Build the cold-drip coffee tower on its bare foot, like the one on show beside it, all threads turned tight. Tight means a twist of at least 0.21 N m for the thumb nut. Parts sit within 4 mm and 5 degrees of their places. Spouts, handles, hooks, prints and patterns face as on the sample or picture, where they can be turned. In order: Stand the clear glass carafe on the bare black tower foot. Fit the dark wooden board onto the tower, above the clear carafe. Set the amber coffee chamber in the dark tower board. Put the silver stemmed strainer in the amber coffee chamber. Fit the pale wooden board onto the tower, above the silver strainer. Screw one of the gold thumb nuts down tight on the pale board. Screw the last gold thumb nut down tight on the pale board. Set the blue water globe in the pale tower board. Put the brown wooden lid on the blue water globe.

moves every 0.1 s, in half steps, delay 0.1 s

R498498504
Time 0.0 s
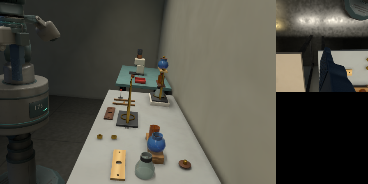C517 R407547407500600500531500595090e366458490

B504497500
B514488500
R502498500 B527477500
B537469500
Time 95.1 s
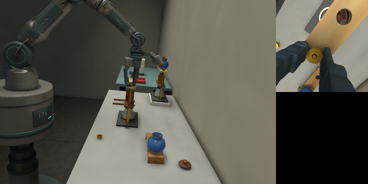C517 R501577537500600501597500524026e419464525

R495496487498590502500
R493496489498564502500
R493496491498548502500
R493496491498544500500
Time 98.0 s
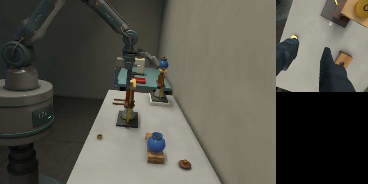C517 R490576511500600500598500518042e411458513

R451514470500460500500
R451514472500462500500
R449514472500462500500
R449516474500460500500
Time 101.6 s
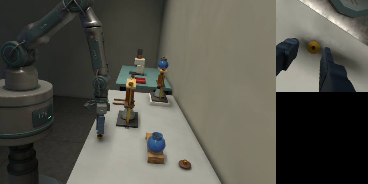C517 R462630495500600500475499597042e431476501

R502538498498500500500
R500532498
R498524498
R498518496
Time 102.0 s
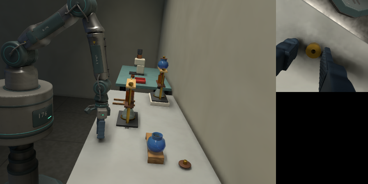C517 R462637495500600500475500597042e435481501

hold
R498502500
hold
hold
R500498500500500500474
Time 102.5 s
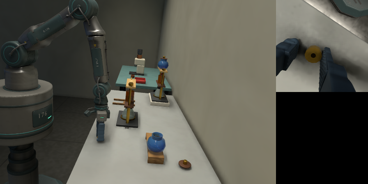C517 R462639494500600500476500597042e437483500

hold
hold
hold
hold
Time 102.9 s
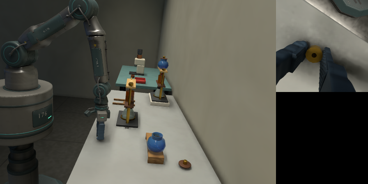C517 R463639494500600500476500597028e437483500

hold
R498474500500498500500
R498446502500494500500
R500414504500484498500
R499398506500474500500
R503390510500466500500
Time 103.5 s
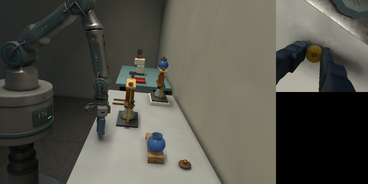C517 R463630494500600500471500596028e431476501

R504390515500464502500
R506392521500462502500
R509394525502460502500
R512396534502460500500
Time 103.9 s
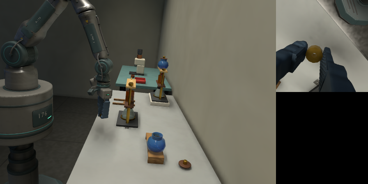C517 R464608497500600500448501586028e416462505

R513400542500462500500
R516406552500462500500
R519412561500460500500
R526422569500460500500
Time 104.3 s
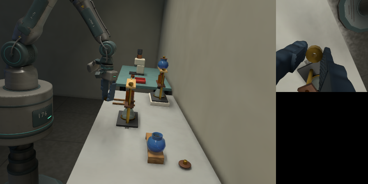C517 R467588505500600500427500568028e403453511

R527430578500462500500
R531444586502462500500
R532454592502460500500
R533466596502460500500
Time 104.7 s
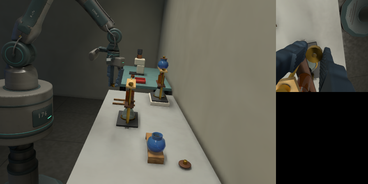C517 R472574521500600500411500546028e398451517

R533474598502462500500
R533482600502462500500
R533484600502462500500
R535484601500460498500
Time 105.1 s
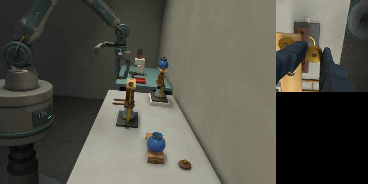C517 R480569540499600500402499519028e402453525

R535484601502460498500
R535488601502462498500
R533490598502464500500
R530498588500470498500
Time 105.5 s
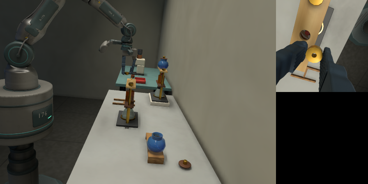C517 R487567561500600500400500492028e408458534

R524508573502478498500
R515518546502488498500
R507522525
R501514508
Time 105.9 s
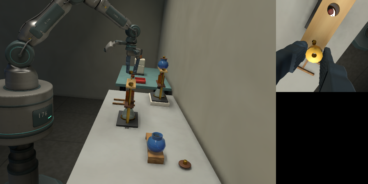C517 R493568576500600500403500475028e414464541

R498504502
hold
hold
hold
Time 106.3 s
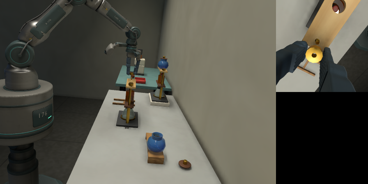C517 R494571578500600500403500475028e415465542

hold
hold
R496496498
R496496496
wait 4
R498498496
R499498492
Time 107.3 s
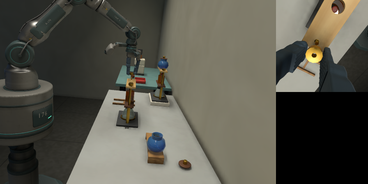C517 R494571577500600500403500475028e415465542

R501500488
R501498488
R501498488
R501498490
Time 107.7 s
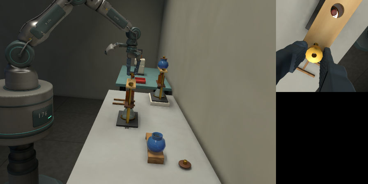C517 R494571575500600500403500475028e415465541

R499502492
R498506496
R496510500
R498510500
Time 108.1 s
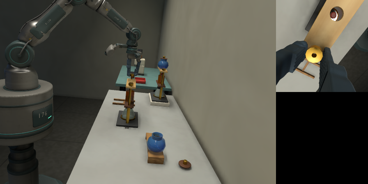C517 R495572574500600500403500475028e416465541

R496508500
R498508498
R496508498
R498508498
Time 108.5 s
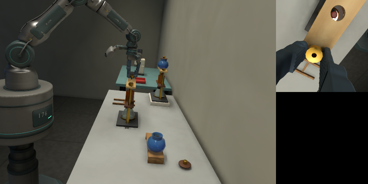C517 R495575574500600500403500475028e416466541

R498508500
R498508500
R496508500
R498510500
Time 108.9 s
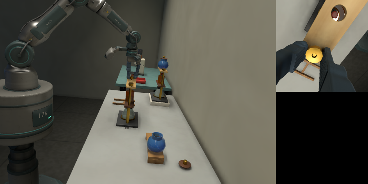C517 R495577574500600500403500475028e417467542

hold
R498498500
hold
hold
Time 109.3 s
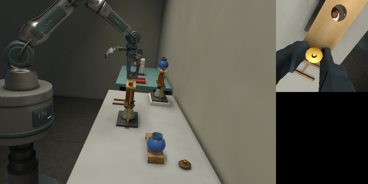C517 R495577574500600500403500475028e417467542

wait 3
R497498506500548500500
R499498510500596500500
R500498514500624500500
R505498513502626500500
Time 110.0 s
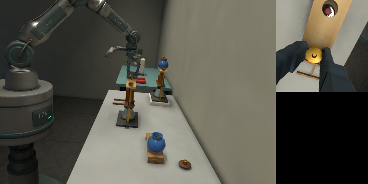C517 R494577575500600499400500506028e417467542

R507498511502626500500
R509498509502624498500
R511498505500624498500
R514498504500626498500
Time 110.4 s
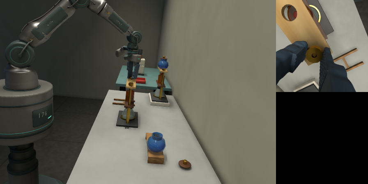C517 R496577578500600500441500581028e419469544

R514498500500626498500
R515498496500624496500
R513498493498624498500
R511498489498626498500
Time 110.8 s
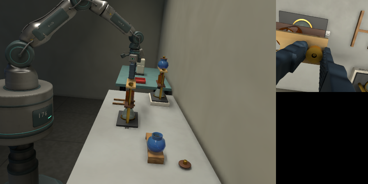C517 R499577578499600500524500597028e421471544

R510498487498626498500
R506498485498624498500
R502498484498624498500
R500498482498624500500
